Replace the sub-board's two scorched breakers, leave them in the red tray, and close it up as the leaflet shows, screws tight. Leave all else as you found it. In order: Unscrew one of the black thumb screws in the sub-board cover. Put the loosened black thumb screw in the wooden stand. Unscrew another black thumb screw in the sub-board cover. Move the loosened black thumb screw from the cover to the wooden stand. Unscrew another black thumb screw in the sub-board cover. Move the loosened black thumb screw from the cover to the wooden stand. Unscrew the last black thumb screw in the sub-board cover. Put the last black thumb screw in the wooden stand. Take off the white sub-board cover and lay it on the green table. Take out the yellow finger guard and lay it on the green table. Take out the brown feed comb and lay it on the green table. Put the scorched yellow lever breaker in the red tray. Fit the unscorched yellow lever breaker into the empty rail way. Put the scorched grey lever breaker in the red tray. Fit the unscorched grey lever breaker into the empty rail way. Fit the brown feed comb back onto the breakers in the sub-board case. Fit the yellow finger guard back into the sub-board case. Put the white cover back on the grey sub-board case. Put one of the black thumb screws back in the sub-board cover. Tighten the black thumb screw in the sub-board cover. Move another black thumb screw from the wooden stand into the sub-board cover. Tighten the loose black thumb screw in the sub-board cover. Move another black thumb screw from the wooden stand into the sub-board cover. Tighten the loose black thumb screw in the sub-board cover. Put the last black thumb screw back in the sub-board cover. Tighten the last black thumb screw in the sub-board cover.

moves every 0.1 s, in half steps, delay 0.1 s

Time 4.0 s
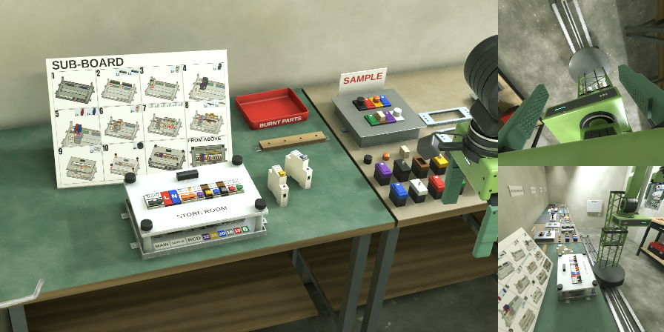C537 R588683458501600500481500598104e660530471

hold
R500502500
R500510500e500510500
R500520500e502520500
R500526500e504530501
R500534500e502536500
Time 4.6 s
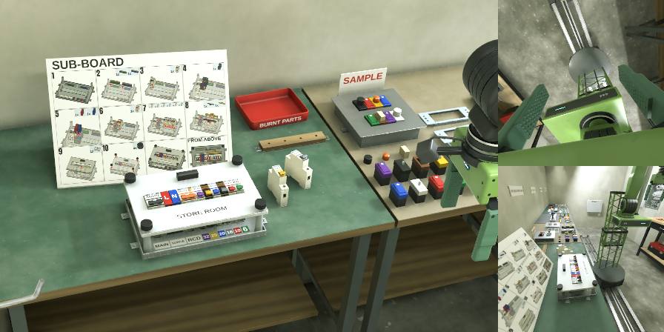C537 R588686458501600500481500598104e660534471

R500544500e496540499
R500552500e488542497
R500548500e492542498
R500544500e496542499
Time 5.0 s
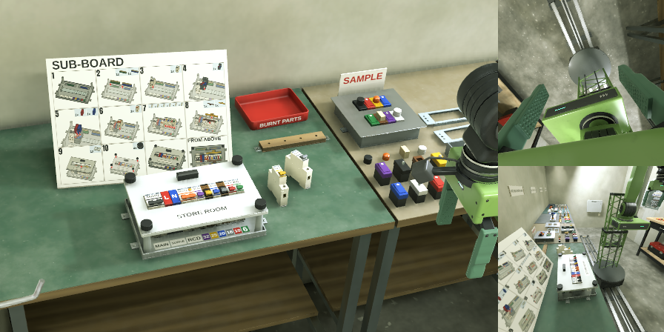C537 R588696458501600500481500598104e658543471

R500540500e500540500
R498538500e502540500
R500538500e502540500
R500538500e504540501
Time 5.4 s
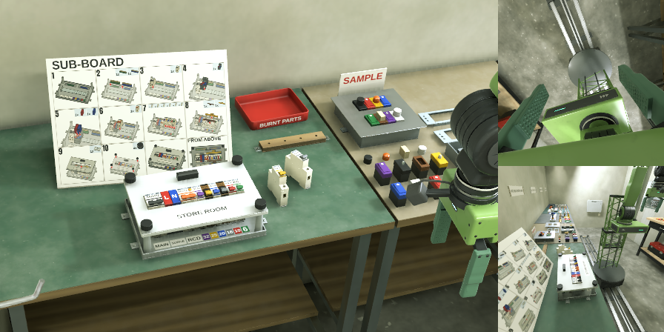C537 R588705458501600500481500598104e658552471

R500540500e502542500
R500542500e500542500
R500542500e498542500
R500540500e500540500
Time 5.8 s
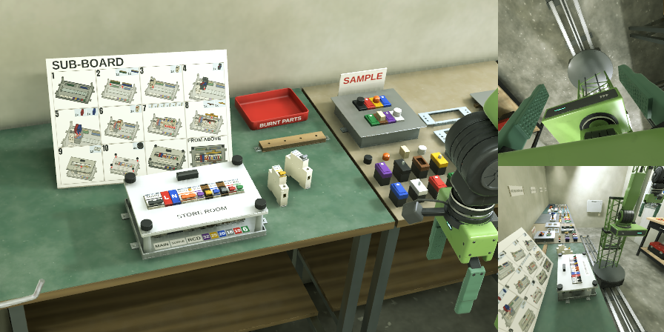C537 R588714458501600500481500598104e658561471

R500540500e500540500
R500538500e502540500
R500540500e502540500
R500540500e502540500
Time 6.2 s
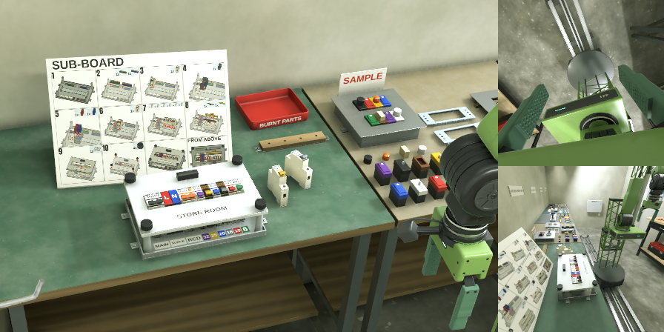C537 R588723458501600500481500598104e658570471

R500540500e502540500
R500540500e500540500
R500540500e500540500
R500540500e502540500
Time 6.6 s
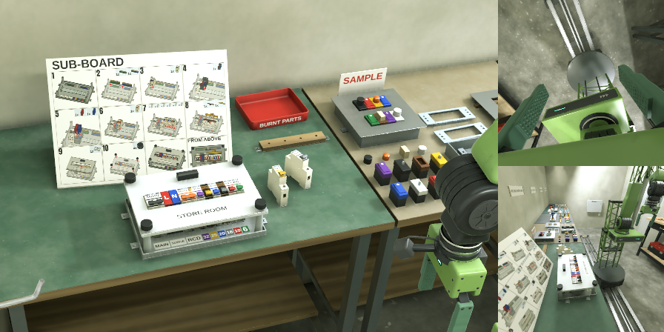C537 R588732458501600500481500598104e658579471

R500540500e500540500
R500538500e502540500
R500536500e506540501
R500530500e514540503
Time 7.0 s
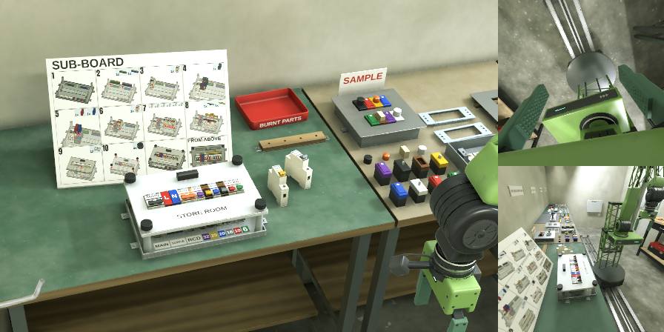C537 R588740458501600500481500598104e658586471

R500520500e512530503
R500510500e504514501
R500504500
hold
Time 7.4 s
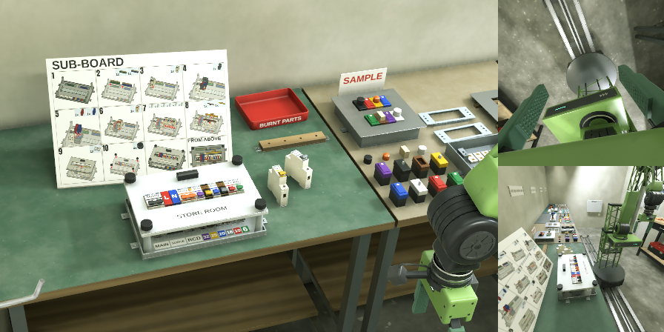C537 R588745458500600500481500598104e661592471

hold
hold
hold
B499500495
B498500485
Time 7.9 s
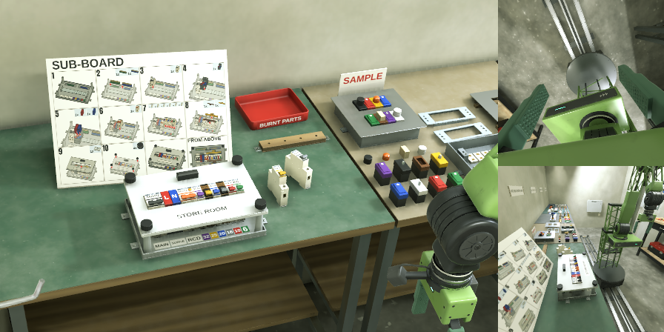C537 R588745459501600500482500598104e660592471

B497500474
B496500464
B494500455
B493499447
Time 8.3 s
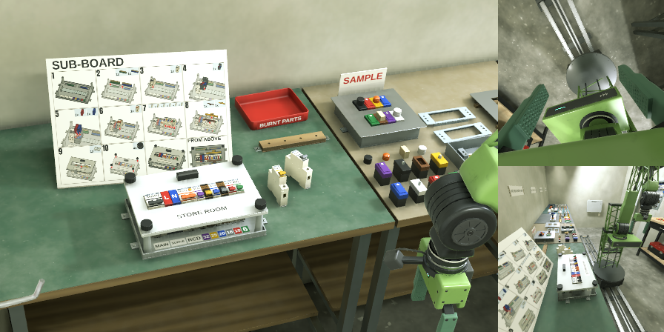C537 R589745469501600500492500600104e662592474

B492499440
B492499434
B491498429
B490497425
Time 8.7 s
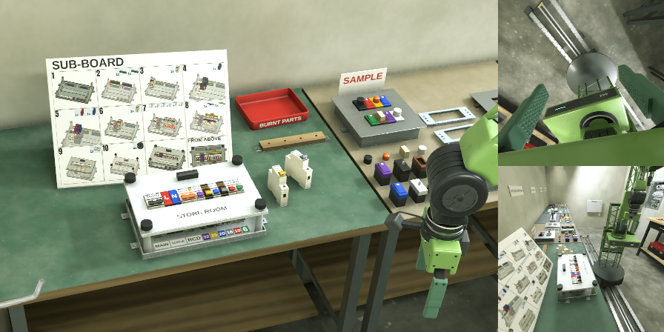C537 R592745490501600500512500599104e665592481

B490496423
B491496422
B491496423
B491496426
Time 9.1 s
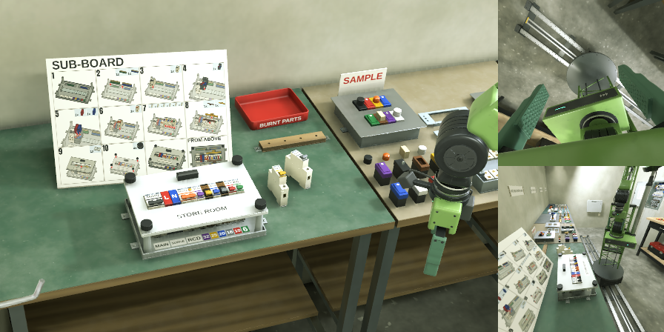C537 R601745512500600499533500594104e669592486

B492495429
B494494434
B494495440
B495496448
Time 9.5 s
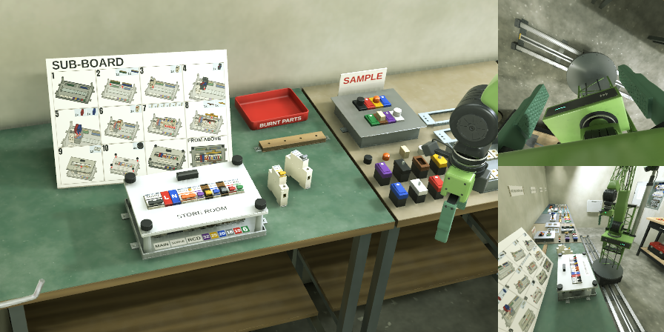C537 R615745534500600499554500584104e676592494

B496496456
B497497465
B498498475
B499499486
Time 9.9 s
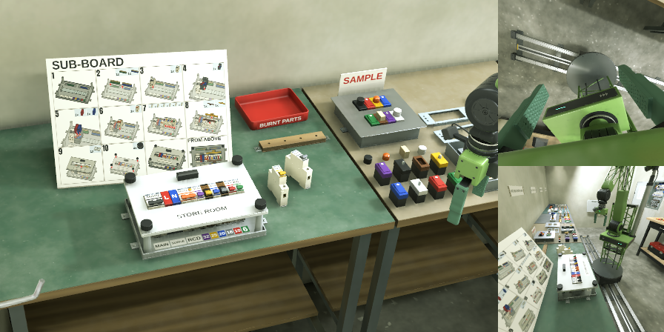C537 R623745544500600499563500577104e680592497

hold
hold
hold
hold
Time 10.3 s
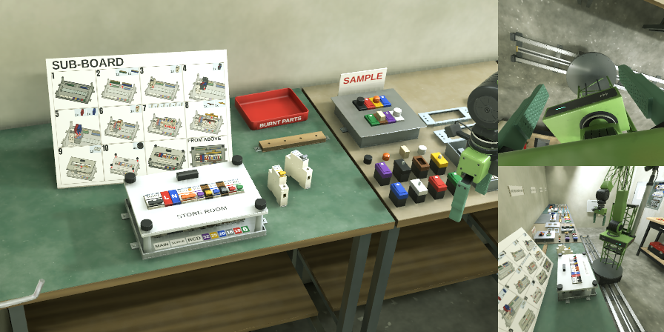C537 R624745545500600500564500577104e680592497

R472500506500512500497
R440500513500524500493
R416504520500532500500
R403502521500538500495
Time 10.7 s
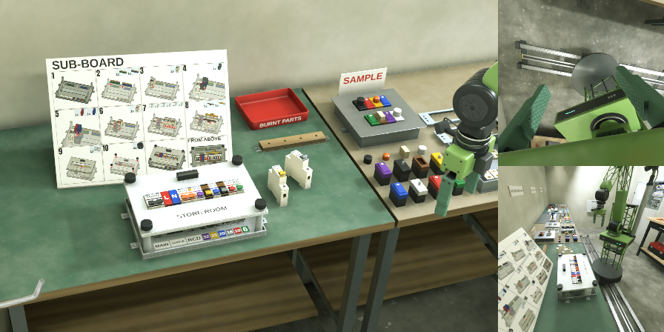C537 R612745547501600500575500566097e672593503

R396502524500542500500
R396502524500542502496
R397502522500542502500
R396502524500542502495
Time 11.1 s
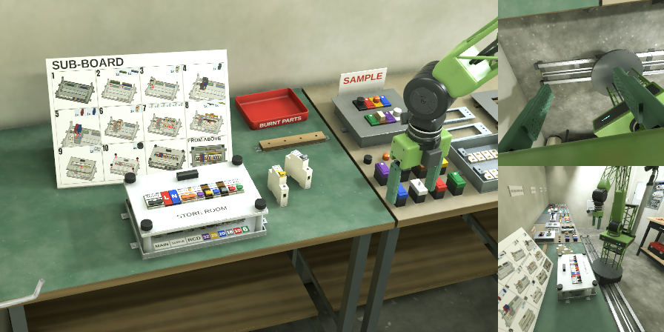C537 R592745551501600499591500542088e659595509

R396502524502540502500
R398502524502540500496
R396502524500542500500
R396504524500542502495
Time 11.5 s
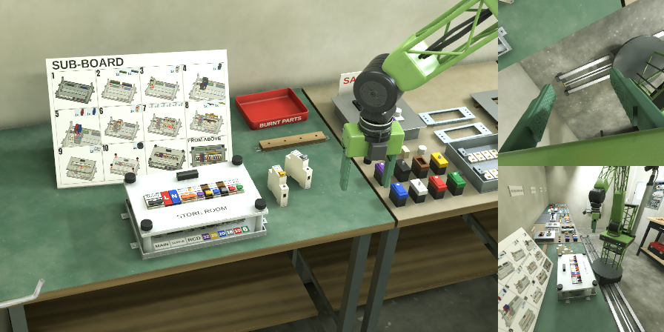C537 R566746557501600499600499507078e638601518

R397502522502540502500
R396502524502540502496
R396502524500542502500
R399502522500542502495
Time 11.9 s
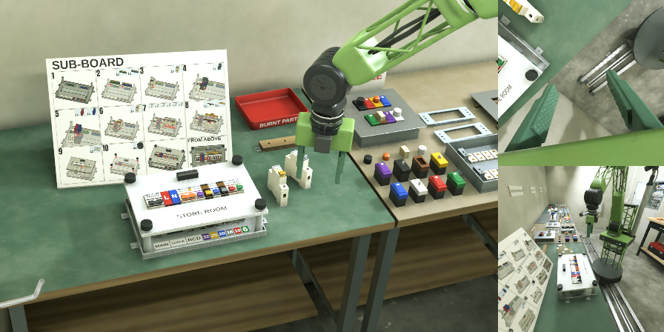C537 R543746562500600500597500475069e622608523

R398502524500542500500
R396502524500542500496
R396502524502540502500
R397502522502540502496
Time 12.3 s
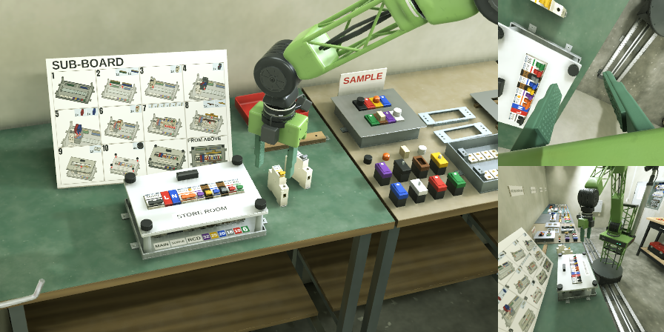C537 R520746567500600500584499446060e606617528

R396502524500542502500
R396504524500542500495
R399502522502542500500
R397502522502540502496
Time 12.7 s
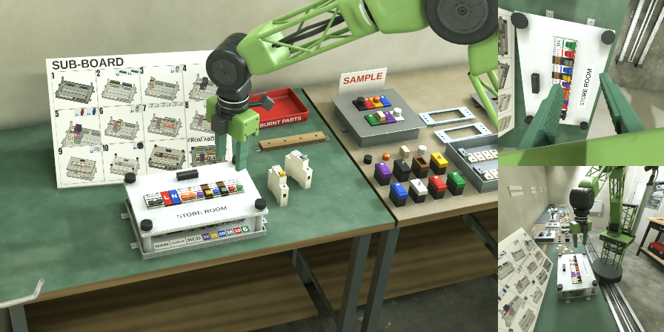C537 R500747572501600500565499424051e594625532

R396504524500540502500
R398504524500542500495
R398504524502542500500
R396502524502542502496
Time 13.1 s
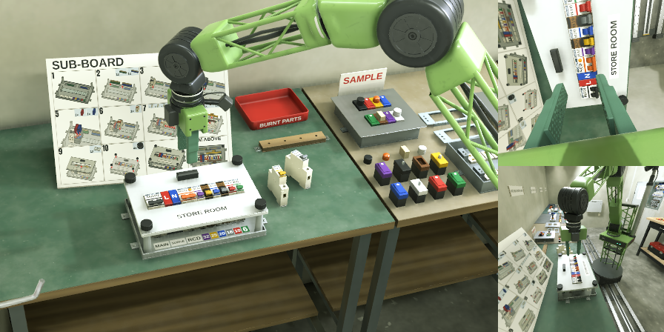C537 R477747577501600500538499408042e578639536

R396504524500542502500
R399512522500542500497
R412536519502548500500
R429560517502550502500
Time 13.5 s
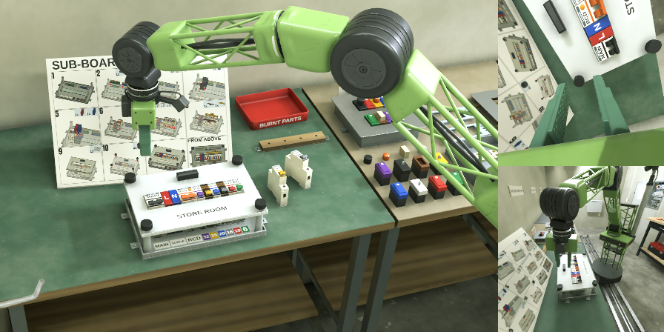C537 R452751582501600500500500400034e557663541

R460564512500538502500
R487556505500522502500
R498530500502510502500
hold
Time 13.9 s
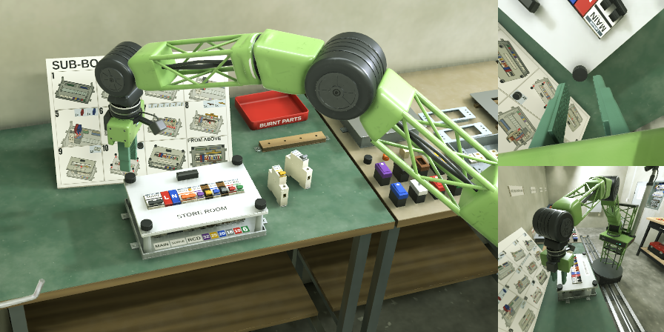C537 R447762583500600500480500402034e552671543

R500502500500500500500
hold
R500504500
R502514500
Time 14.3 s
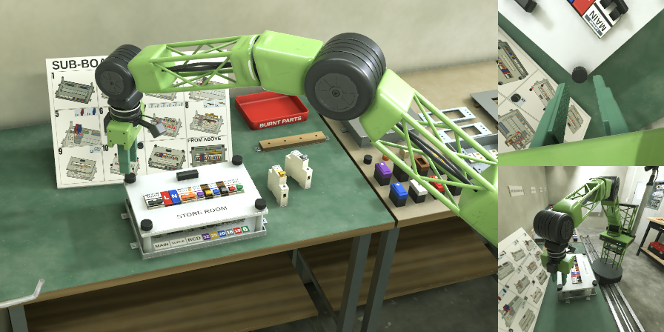C537 R447762583500600500480500402034e552671543

R503528503
R503534503
R502530502
R500528500
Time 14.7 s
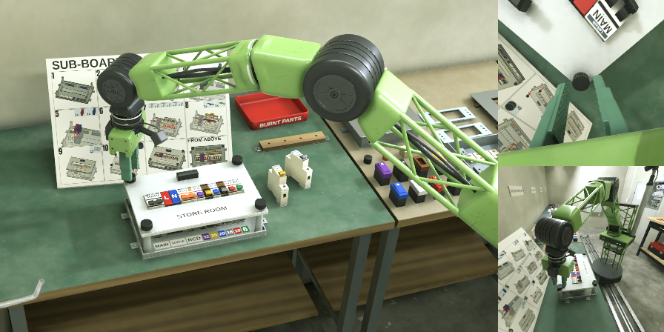C537 R447769584500600500480500402034e551673544

R500526500
R500516500
hold
hold
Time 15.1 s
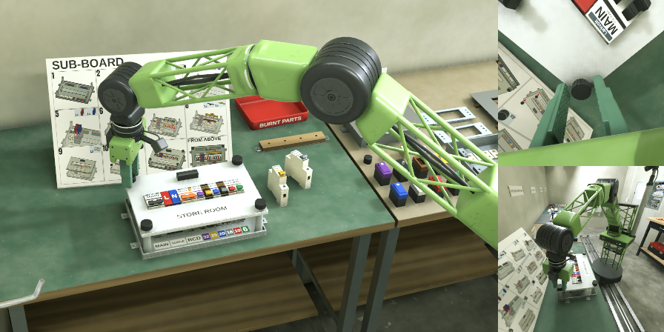C537 R447773584500600500480500402034e550674544

R500500500500500500476
hold
hold
hold
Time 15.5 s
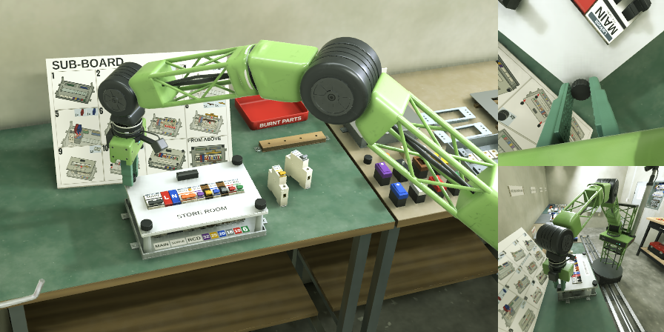C537 R447773584500600500480500402023e550674544

hold
hold
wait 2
R500498500500466500500
R500498500500432500500
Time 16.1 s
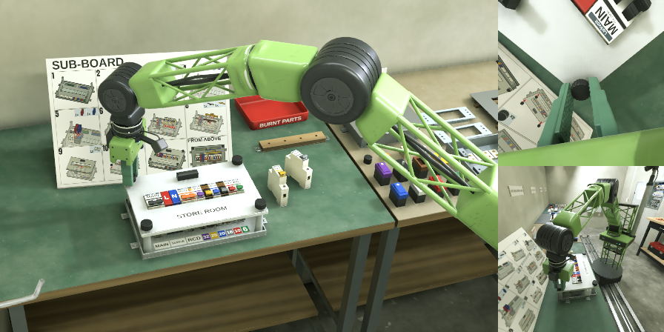C537 R447773584500600500484500401023e550674544

R500498500500422500500
R500498500500420500500
R500498500500420500500
R500498500500422498500
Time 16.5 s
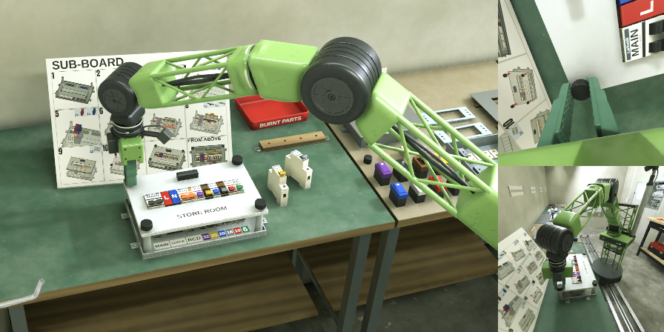C537 R447773584500600500543500410023e550674544

R500498500500422498500
R500498500500420500500
R500498500500420500500
R500498500500422500500
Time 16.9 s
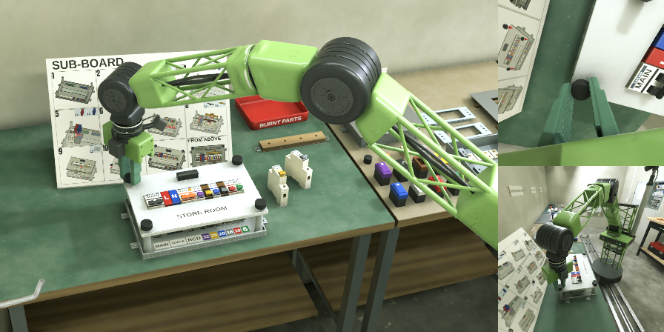C537 R447773584500600500587500450023e550674544

R500498500500422500500
R500498500500420500500
R500498500500420500500
R500498500500422500500
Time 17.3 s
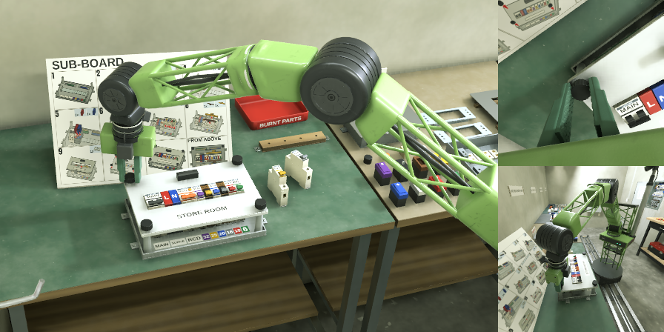C537 R447773584500600500600500509023e550674544

R502498500500422500500
R502498500500422500500
R502498500500420500500
R500498500500420500500
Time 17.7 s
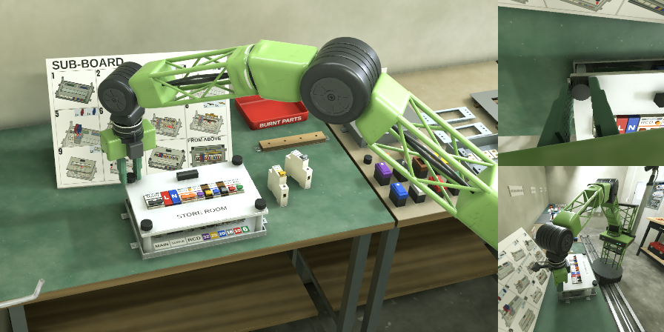C537 R447773584500600500577500564023e550674544

R502498500500422500500
R502498500502422500500
R502498500502420500500
R502498500500420500500
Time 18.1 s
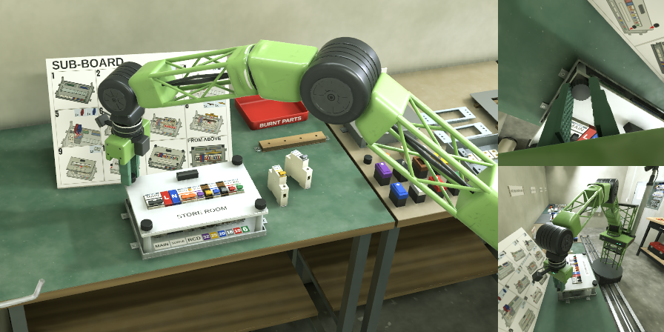C537 R447773584500600500526500596023e550674544

R502498500500422498500
R502498500502422498500
R502498500500422500500
R502498500500420500500
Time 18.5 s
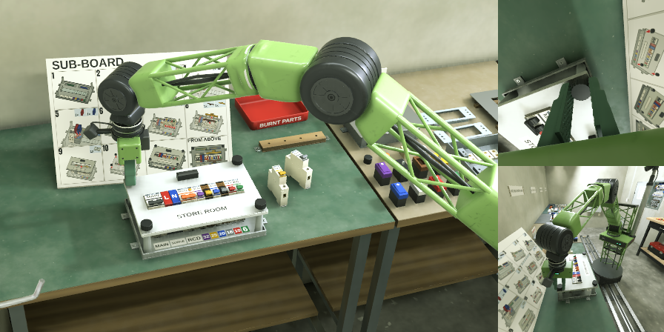C537 R447773584500600499467500594023e550674544

R502498500502420500500
R502498500502422500500
R502498500502422500500
R502498502502420500500
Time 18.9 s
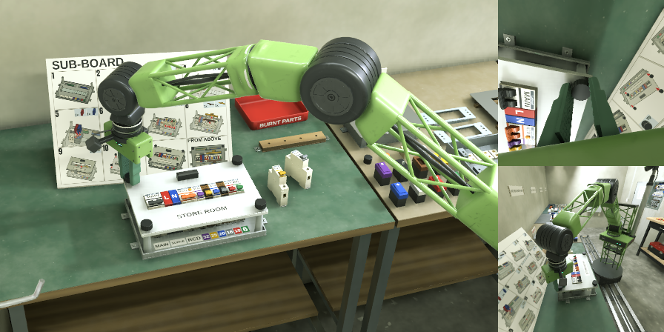C537 R447773584500600499419500558023e550674544

R502498502502420500500
R502498502502422500500
R502498500502422500500
R502498500502420500500
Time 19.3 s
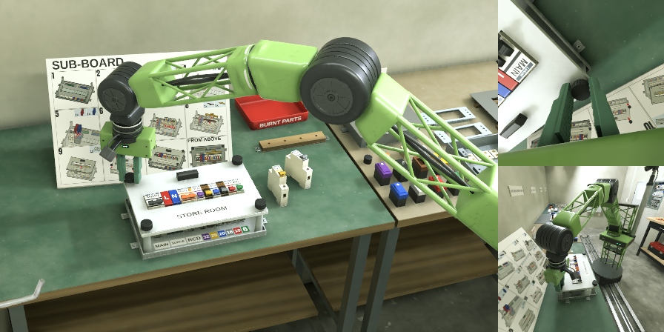C537 R447773584500600499400500501023e550674544

R500498502500420500500
R500498502500422500500
R500498502500422500500
R500498500500422500500
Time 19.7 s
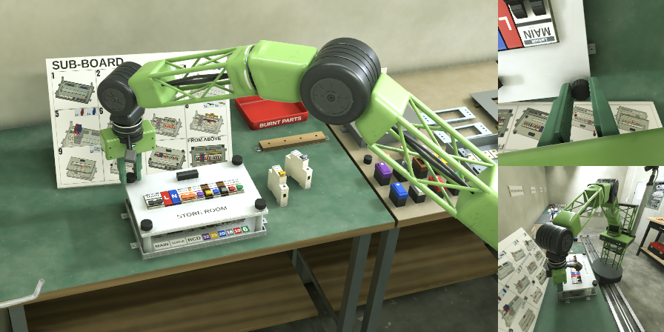C537 R447773584500600500413500450023e550675544

R500498502500426500510
R500498502500454500507
hold
R500502500500498500500
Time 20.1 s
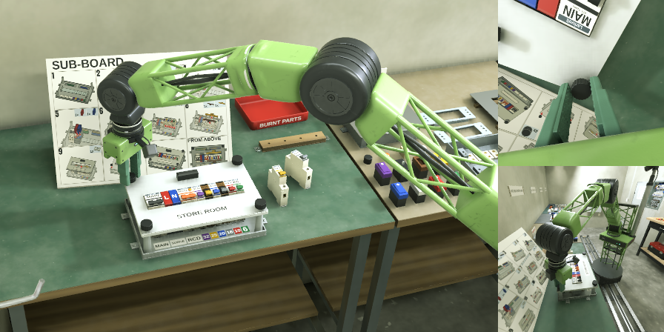C537 R447772584500600500448500415030e550674544

hold
hold
hold
R500500500500534500500
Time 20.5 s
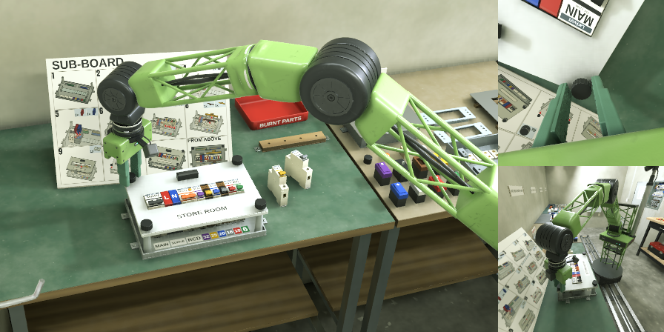C537 R447772584500600500449500414030e550675544

R500500500500568500500
R500500500500578500500
R500500500500580500500
R500500500500580500500
